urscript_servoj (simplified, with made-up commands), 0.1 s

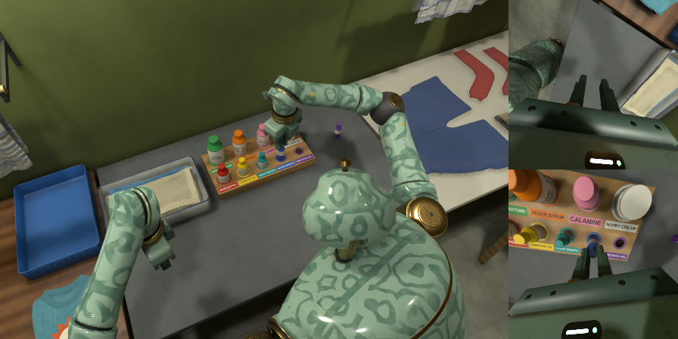R joints 134 38 -84 94 -125 130 6, 607 -187 108, 6 -1 -100, 9 -100 1, 14. L joints 154 58 -88 110 -120 151 83, 480 285 191, 1 0 -100, 100 -6 1, 25. Torso joints 58. Base. Camera 63 326 967, 48 -36 -80, -64 -77 -4
right: servoj([2.3355, 0.6573, -1.4671, 1.6493, -2.1817, 2.2739, 0.1106])
right: rq_move(222)
left: servoj([2.6945, 1.0204, -1.5361, 1.9190, -2.1020, 2.6350, 1.4417])
left: rq_move(196)
set_torso([0.058])
set_base([0.000, 0.000, 0.0000])

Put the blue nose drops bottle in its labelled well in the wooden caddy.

right: servoj([2.3326, 0.6566, -1.4665, 1.6496, -2.1828, 2.2713, 0.1131])
right: rq_move(231)
set_base([0.000, 0.000, 0.0003])
